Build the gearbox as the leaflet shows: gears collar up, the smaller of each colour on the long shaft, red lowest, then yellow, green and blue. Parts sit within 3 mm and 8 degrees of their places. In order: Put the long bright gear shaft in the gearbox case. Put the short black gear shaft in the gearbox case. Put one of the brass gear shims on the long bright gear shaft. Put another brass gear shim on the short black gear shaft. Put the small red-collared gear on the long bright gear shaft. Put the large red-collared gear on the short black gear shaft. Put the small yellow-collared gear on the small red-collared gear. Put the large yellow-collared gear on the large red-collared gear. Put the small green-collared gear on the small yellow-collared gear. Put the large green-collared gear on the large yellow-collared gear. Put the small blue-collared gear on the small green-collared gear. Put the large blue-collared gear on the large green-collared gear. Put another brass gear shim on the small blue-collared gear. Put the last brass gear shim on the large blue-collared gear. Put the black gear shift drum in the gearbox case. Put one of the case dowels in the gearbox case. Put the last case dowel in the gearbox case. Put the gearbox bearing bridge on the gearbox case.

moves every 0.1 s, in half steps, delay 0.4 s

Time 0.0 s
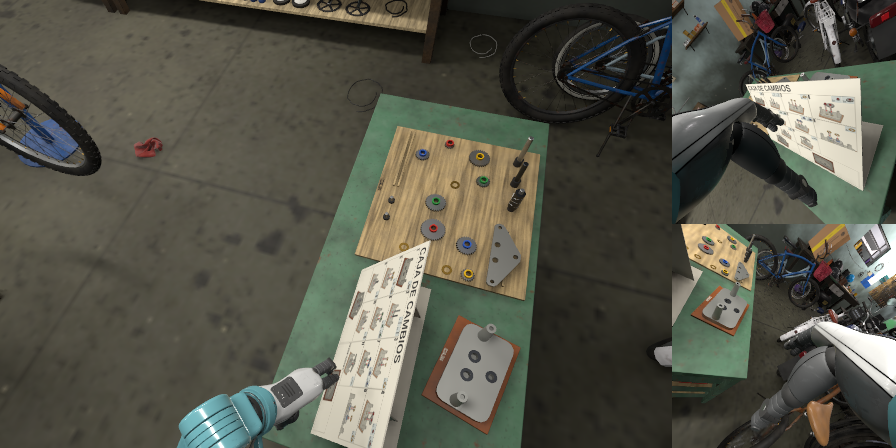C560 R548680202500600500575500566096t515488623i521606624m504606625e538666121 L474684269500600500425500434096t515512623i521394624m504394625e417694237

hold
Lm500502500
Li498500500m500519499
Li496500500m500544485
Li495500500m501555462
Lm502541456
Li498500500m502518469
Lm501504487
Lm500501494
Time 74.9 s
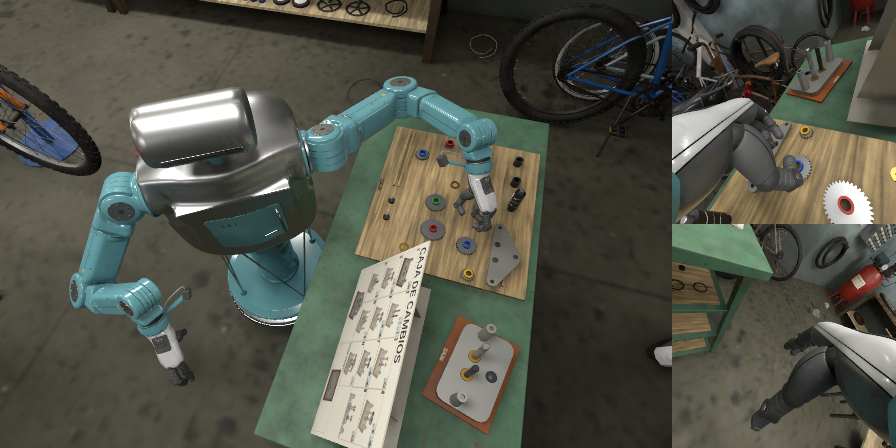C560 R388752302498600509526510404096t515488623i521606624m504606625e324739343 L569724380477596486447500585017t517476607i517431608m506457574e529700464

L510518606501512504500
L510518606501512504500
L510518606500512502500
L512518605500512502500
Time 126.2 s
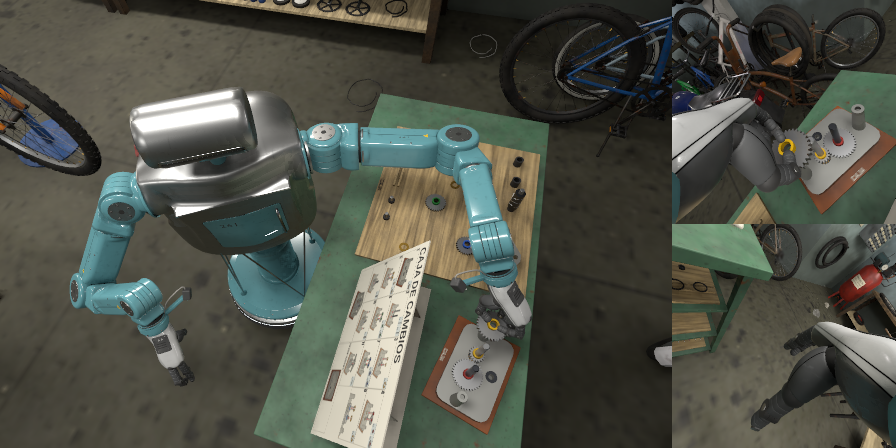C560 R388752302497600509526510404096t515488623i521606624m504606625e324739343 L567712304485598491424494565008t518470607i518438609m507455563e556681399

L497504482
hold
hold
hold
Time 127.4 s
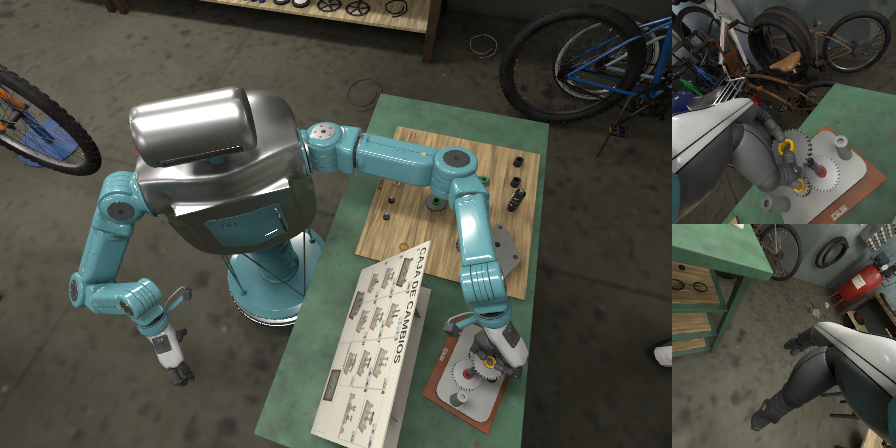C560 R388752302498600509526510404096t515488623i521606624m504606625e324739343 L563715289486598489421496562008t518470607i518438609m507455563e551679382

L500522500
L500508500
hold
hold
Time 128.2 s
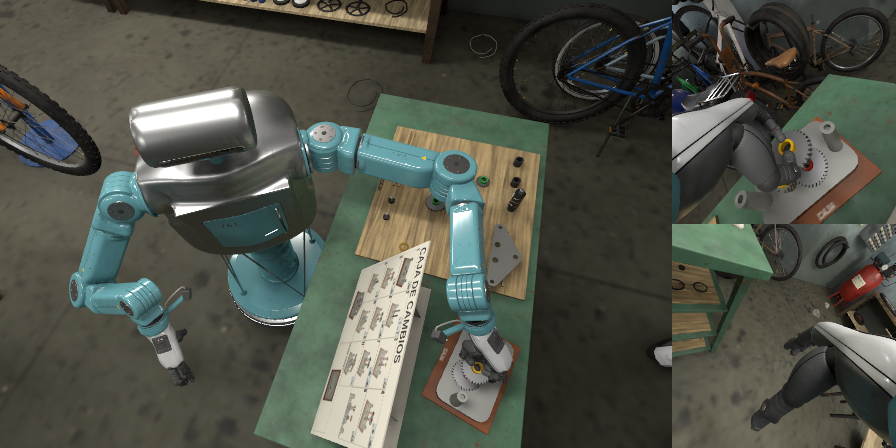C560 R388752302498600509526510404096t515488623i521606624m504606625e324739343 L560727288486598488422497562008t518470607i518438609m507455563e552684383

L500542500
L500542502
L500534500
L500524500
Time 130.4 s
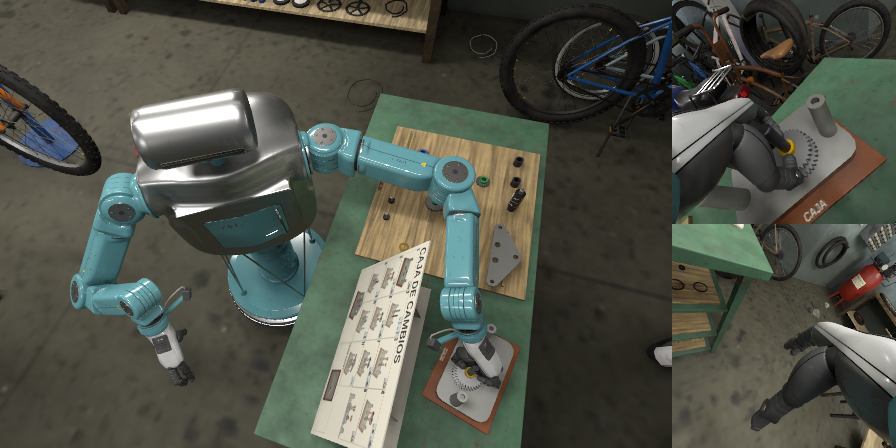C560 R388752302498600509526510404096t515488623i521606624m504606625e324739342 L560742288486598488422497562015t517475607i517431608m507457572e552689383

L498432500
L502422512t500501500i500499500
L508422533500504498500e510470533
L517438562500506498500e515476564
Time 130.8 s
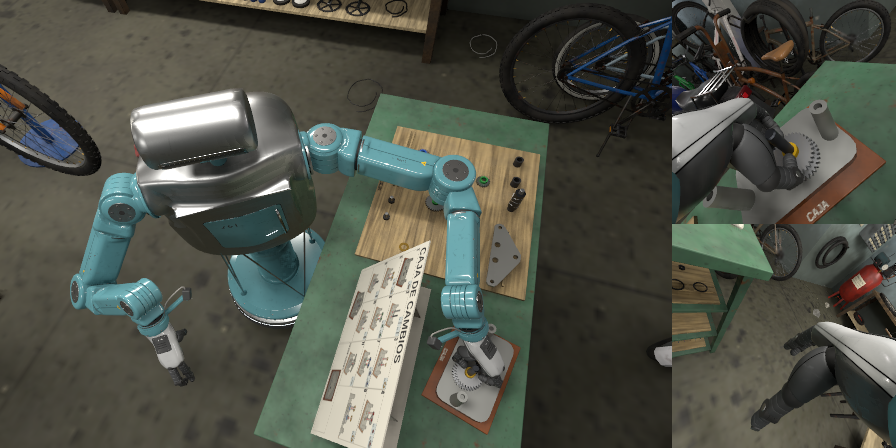C560 R388752302498600509526510404096t515488623i521606624m504606625e324739342 L560738288486598488422497562015t517474607i517431608m507456574e552688383

L523466587500508500500
L528490603500508502500
L529506607500508502500
L529512607500508500500
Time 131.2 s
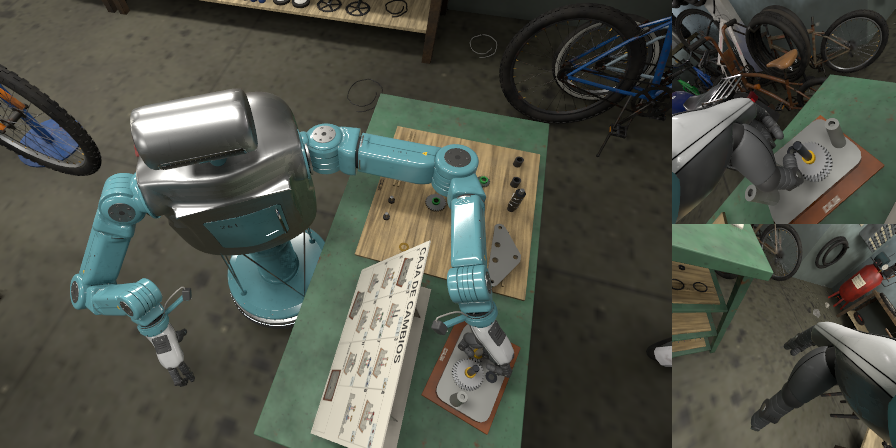C560 R388752302498600509526510404096t515488623i521606624m504606625e324739342 L561723293487598487423498563017t517475607i517431608m507456574e553683386

L527516607500510500500
L526516605498510502500
L528516605500508502500e477508601
L529516607500508500500e468514599
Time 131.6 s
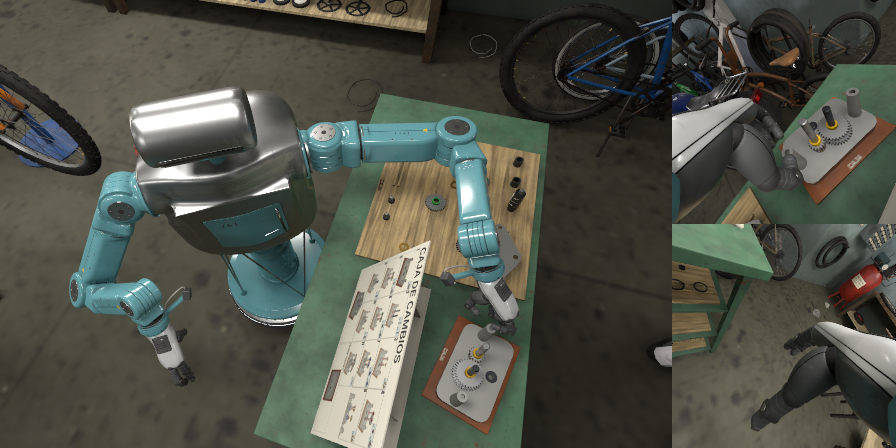C560 R388752302498600509526510404096t515488623i521606624m504606625e324739343 L567721315486598487426498568017t517475607i517430608m507456574e556683407

L528518605500508500500
L528518605500508502500
L529518607500510502500
L529518607500510500500e453512569
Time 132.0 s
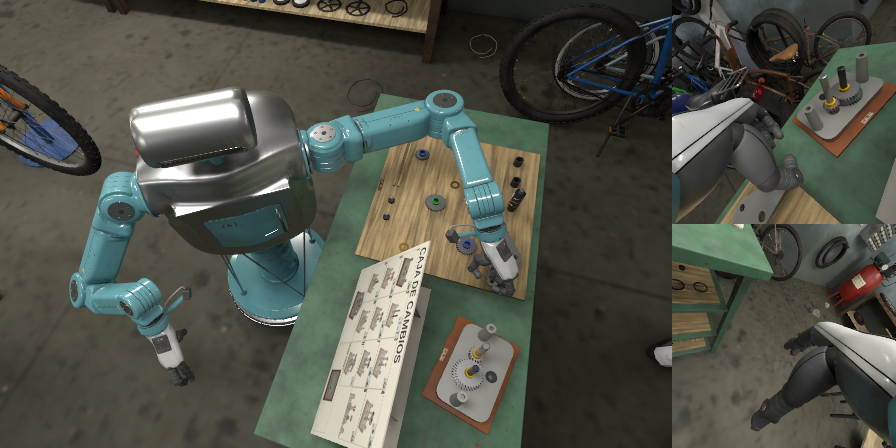C560 R388752303498600509526510404096t515488623i521606624m504606625e324739343 L573724337486598488431499572017t517475607i517430608m507456574e553684430

L528518605500508500500e452516563
L528518605500508502500e451518557
L529518607500508500500e454516549
L529518607500510500500e458520540
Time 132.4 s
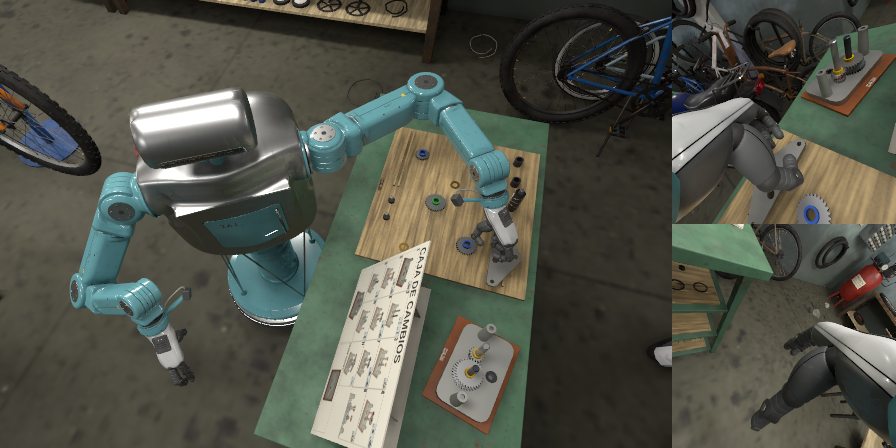C560 R388752302498600509526510404096t515488623i521606624m504606625e324739343 L579728360485598488436499577017t517475607i517430608m507456574e544686449

L528516605500510500500e465520530
L526518605500508500500e470520524
L526518605500508500500
L528518605500510500500
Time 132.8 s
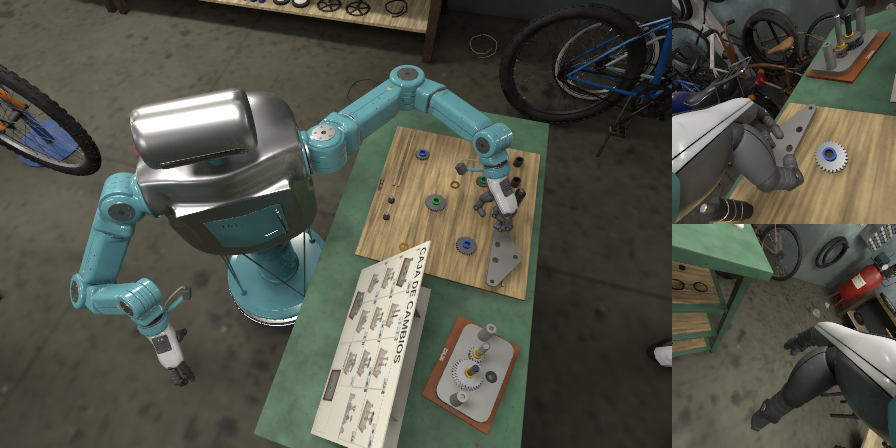C560 R388752302498600509526510404096t515488623i521606624m504606625e324739342 L585732383484598488440500580017t517475607i517430608m507456574e534690462

L528520603500510500500
L526520591500508500500
L521520577502506500500
L516520560502504500500
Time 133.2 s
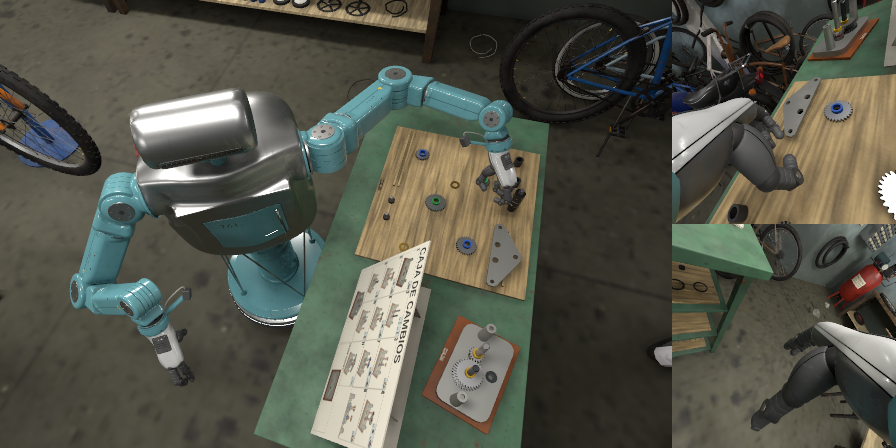C560 R388752302498600509526510404096t515488623i521606624m504606625e324739342 L591736406483598488446500584017t517475607i517430608m507456574e527694467

L511520541502504500500
L506514523
hold
L500502502
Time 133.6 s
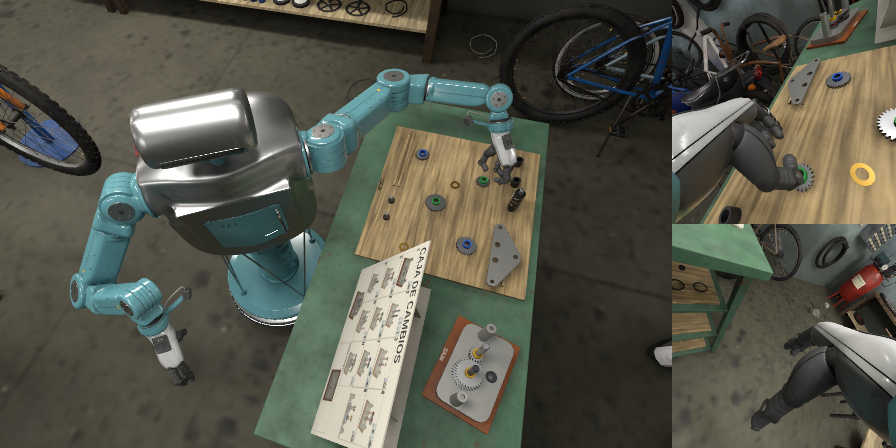C560 R388752302498600509526510404096t515488623i521606624m504606625e324739342 L596740424482598489451501587017t517475607i517430608m507456574e526697468

hold
hold
L495514497
L493530495500500502500
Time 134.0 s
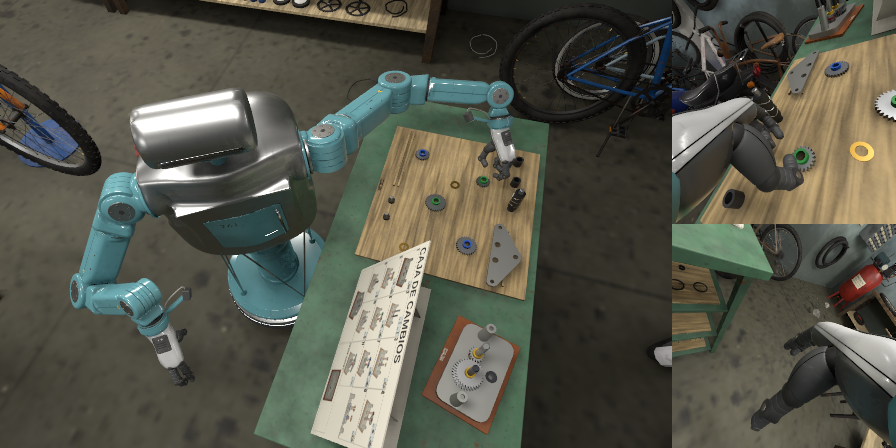C560 R388752302498600509526510404096t515488623i521606624m504606625e324739342 L597742428482598490452500588017t517475607i517430608m507456574e527698467

L493540495
L496542499
L498534500
L498522500
L498512500
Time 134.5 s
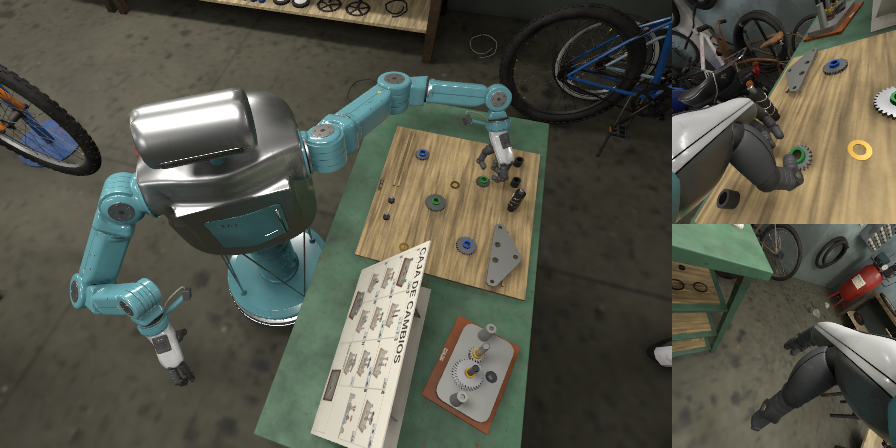C560 R388752302498600509526510404096t515488623i521606624m504606625e324739342 L596746428482598490452500588017t517475607i517430608m507456574e526699467

L500504500
hold
Lt500497500i500503500
Lt500495500i501506500
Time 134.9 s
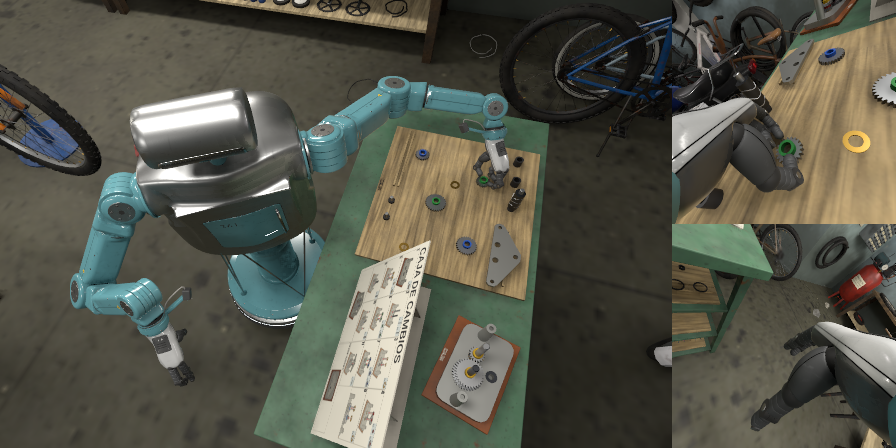C560 R388752302498600509526510404096t515488623i521606624m504606625e324739342 L595753428481598490452500588017t517475607i517430608m507456574e526702466

hold
Lt500501500i500501499
Lt500494497i501506496m500500499
Lt501487494i502513493m500500497
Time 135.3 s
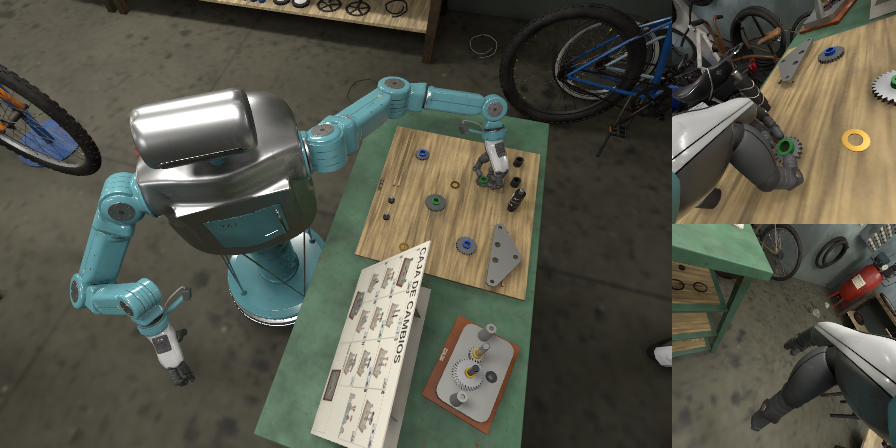C560 R388752302498600509526510404096t515488623i521606624m504606625e324739342 L595753428481598490452500588015t517474607i517432608m507456574e526702466

Lt502482492i503517491
L500496500m500500497
L500492500t502482491i504517491m500500497
L500486500m500500497
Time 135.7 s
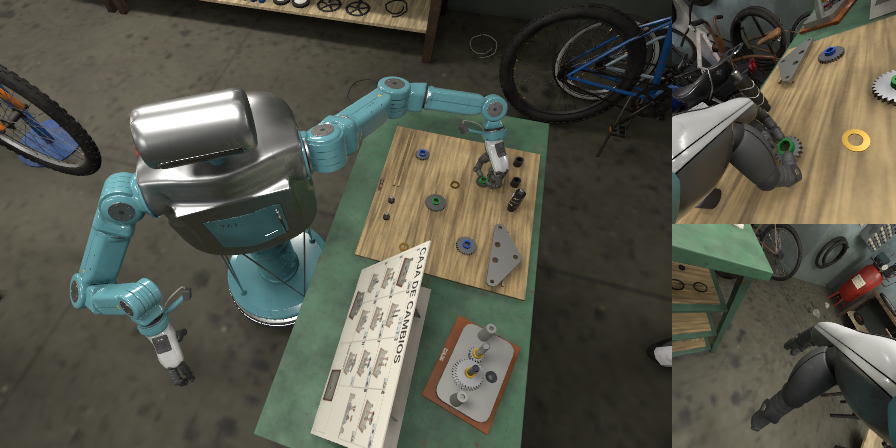C560 R388752302498600509526510404096t515488623i521606624m504606625e324739342 L595753428481598490452500588009t517470606i518437607m507456573e526702466

L500480500m500500497
L500476500i504517490m500500497
L500476500
L500486500m500500497
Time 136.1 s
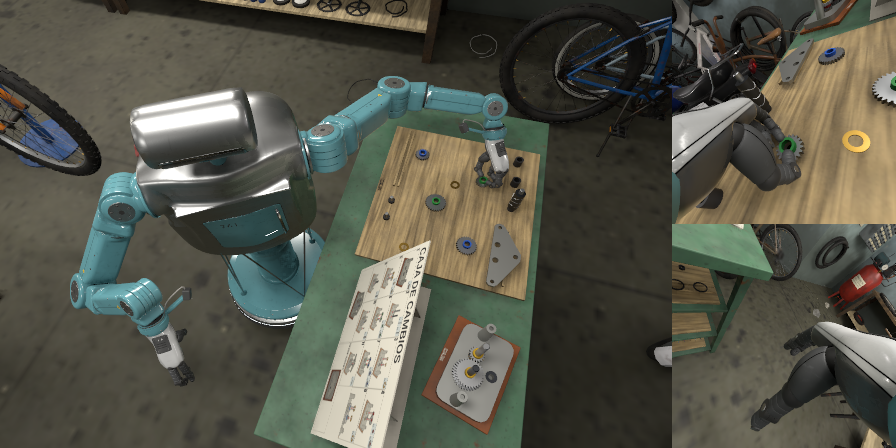C560 R388752302498600509526510404096t515488623i521606624m504606625e324739342 L595752428481598490452500588007t518469607i518437607m507456569e526702467

hold
hold
L495484483t501483490m500499498
L491468461500498500500
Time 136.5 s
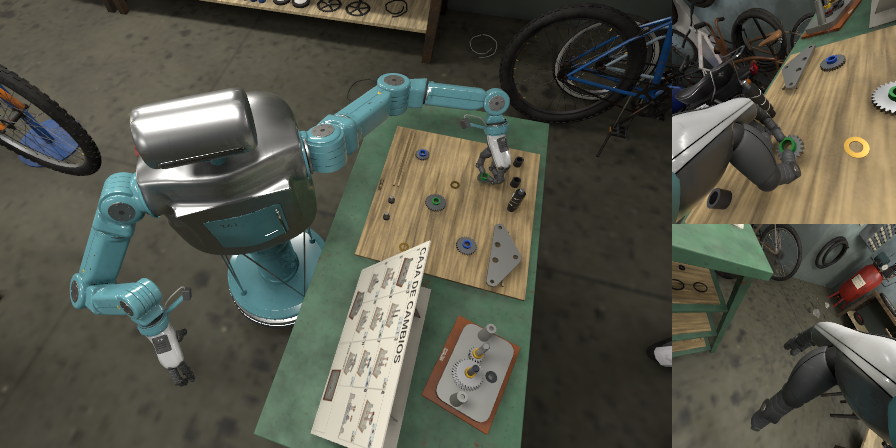C560 R388752302498600509526510404096t515488623i521606624m504606625e324739342 L595747428481598490452500588007t518469607i518437607m507456566e526700467

L487464435500494500500
L483464414500494500500
L481466400500494500500
L480470396500494500500e522486486
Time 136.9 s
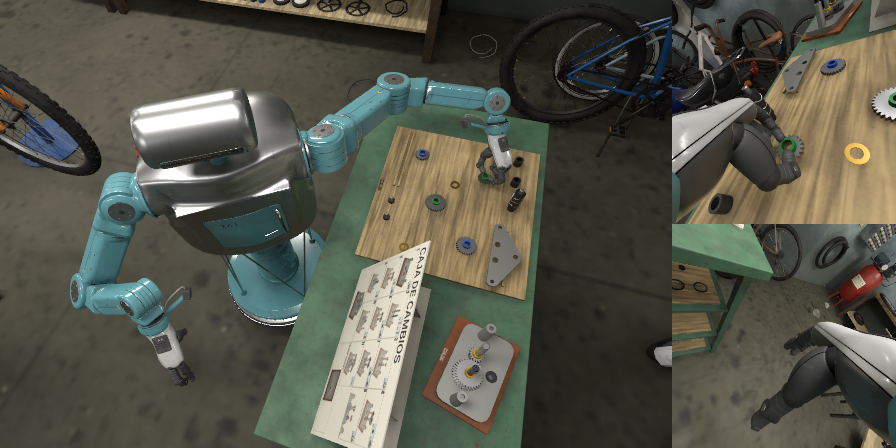C560 R388752303498600509526510404096t515488623i521606624m504606625e324739342 L595745425482598490452500588007t518469607i518437607m507456563e526699467

L480472394500494500500e525488481
L479472392500494500500
L479474392500494502500
L480474394498494502500
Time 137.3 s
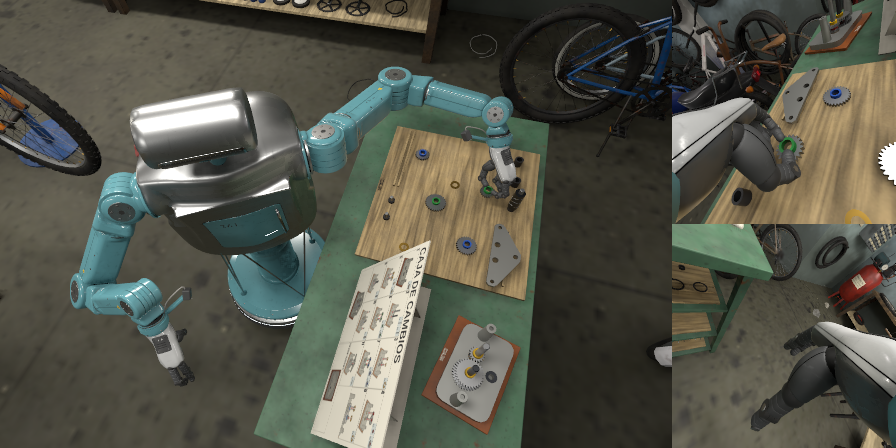C560 R388752302498600509526510404096t515488623i521606624m504606625e324739342 L591738407482598490448499585007t518469607i518437607m507455562e527695467

L480474394498494500500
L478474394500494500500e544486450
L478474394500494500500e545488444
L480474394500494500500e544488438
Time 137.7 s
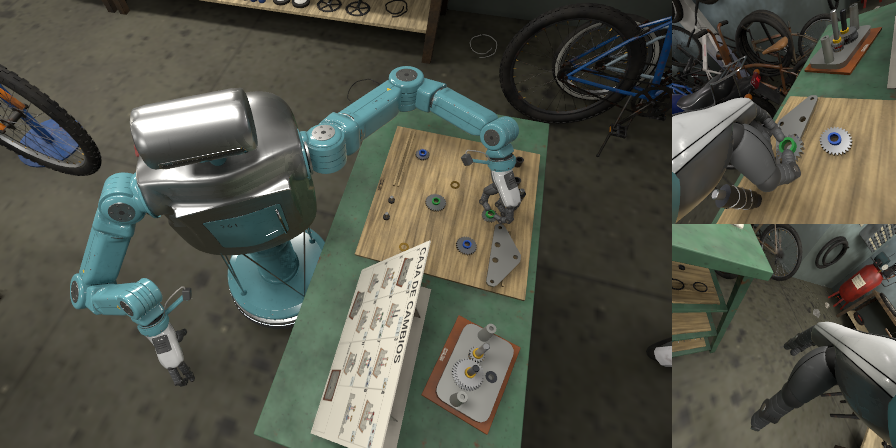C560 R388752302498600509526510404096t515488623i521606624m504606625e324739342 L587732383482598490444498583007t518469607i518437607m507455562e533691462

L480474394500494500500e543488430
L479474392500492500500e541492420
L480474394500492500500
L480474394500494500500
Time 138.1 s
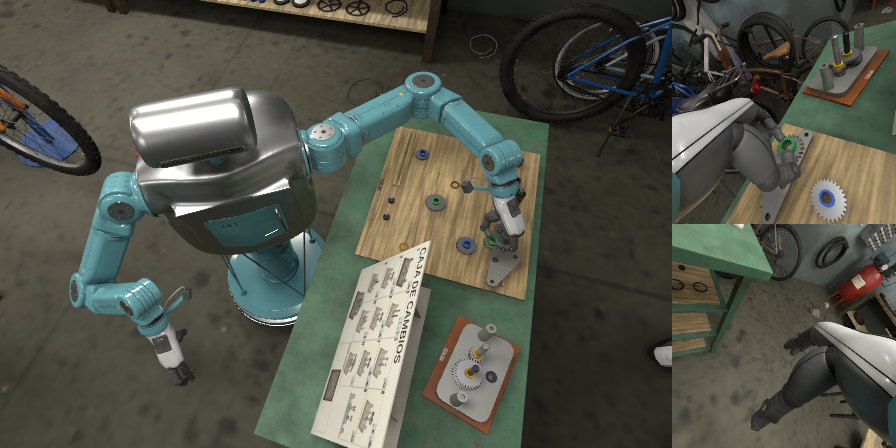C560 R388752302498600509526510404096t515488623i521606624m504606625e324739343 L582726361482598489440498580007t518469607i518437607m507455562e543687451

L480474394500494500500
L480476394500494500500
L480478396500494500500
L481478400500494500500
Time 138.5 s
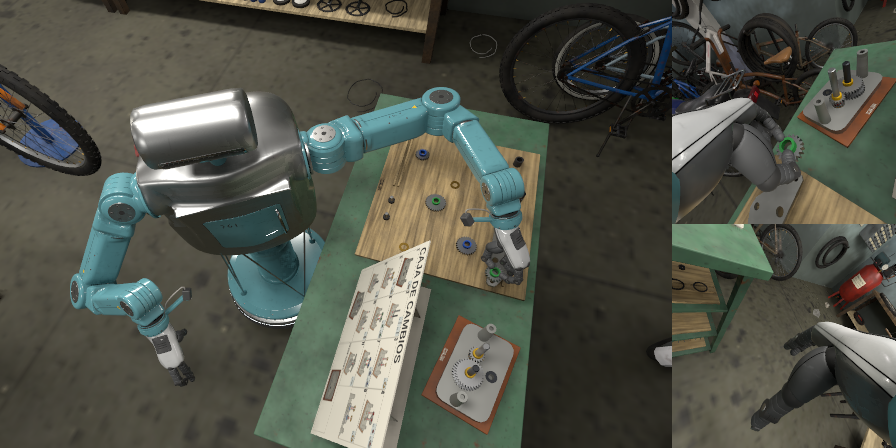C560 R388752302498600509526510404096t515488623i521606624m504606625e324739342 L578721338482598489436497577007t518469607i518437607m507455562e552685434

L483484412500494498500e500484415
L485488425e494486432
L491496447498498498500
L494506465500498500500
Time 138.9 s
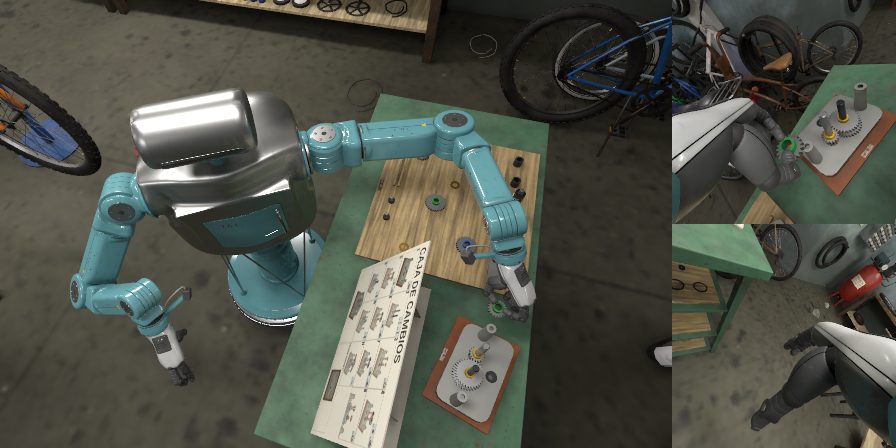C560 R388752302498600509526510404096t515488623i521606624m504606625e324739342 L574716315482598489433496574007t518469607i518437607m507455562e556683413

L497504480
hold
hold
hold
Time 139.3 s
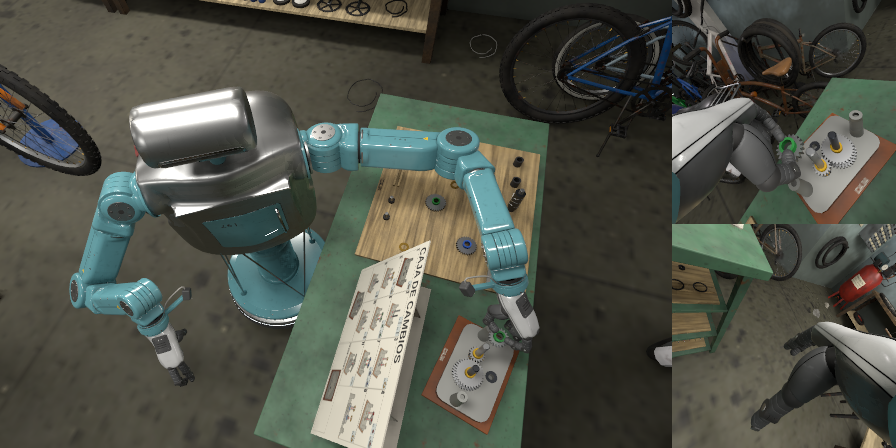C560 R388752302498600509526510404096t515488623i521606624m504606625e324739343 L571714301483598488431497573007t518469607i518437607m507455562e555681397

L492510501
L482520501
L482526499
L486528498
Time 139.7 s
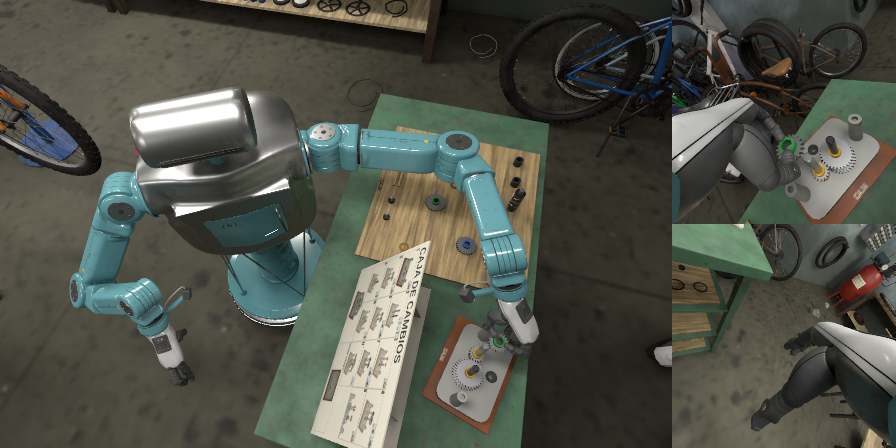C560 R388752303498600509526510404096t515488623i521606624m504606625e324739343 L570715299483598488431497572007t518469607i518437607m507455562e555681394

L492524499
L498518500
hold
hold
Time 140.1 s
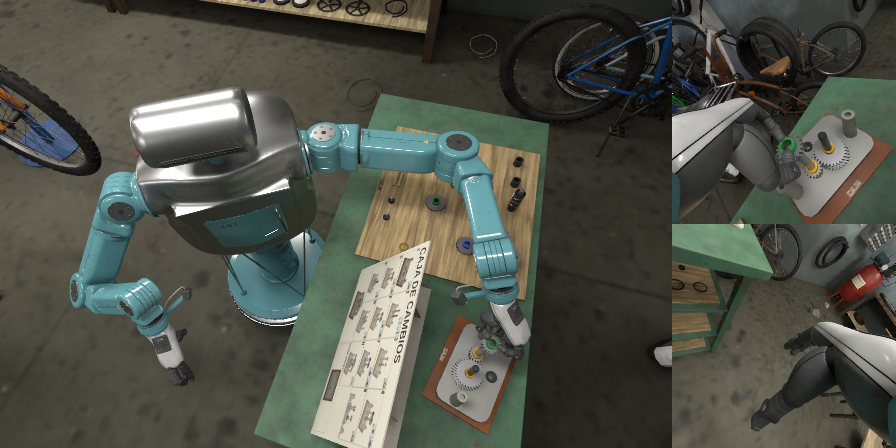C560 R388752302498600509526510404096t515488623i521606624m504606625e324739343 L567719299483598488431497572007t518469607i518437607m507455562e555682395

hold
L500514500
L500530500
L500542500
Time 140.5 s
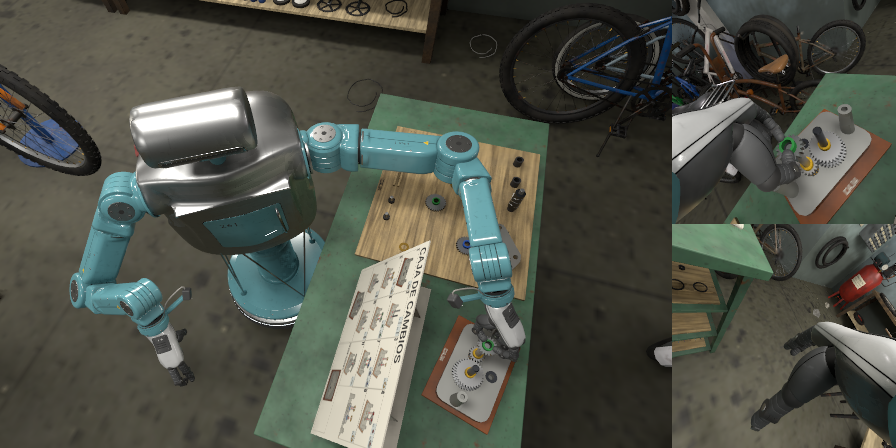C560 R388752302498600509526510404096t515488623i521606624m504606625e324739343 L567722299483598488431497572007t518469607i518437607m507455562e555683396

L500548502
L500550502
L500546500
L500536500
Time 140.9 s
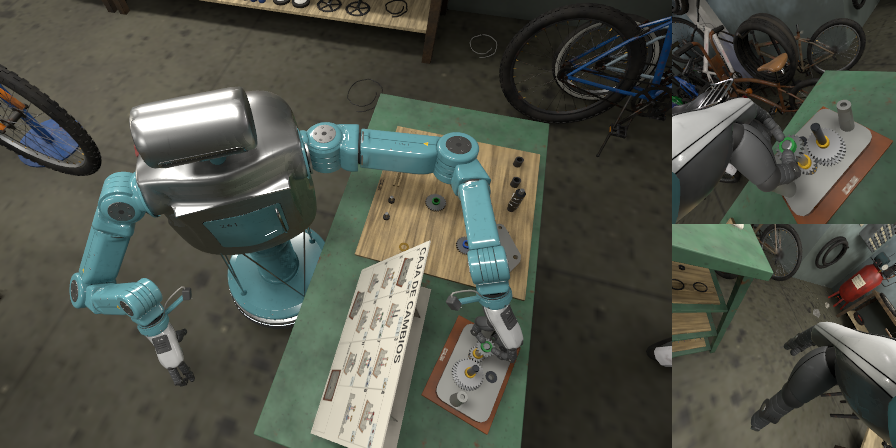C560 R388752302498600509526510404096t515488623i521606624m504606625e324739343 L567726299483598488431497572007t518469607i518437607m507455562e555684396

L500524500
L500512500
hold
L500500500
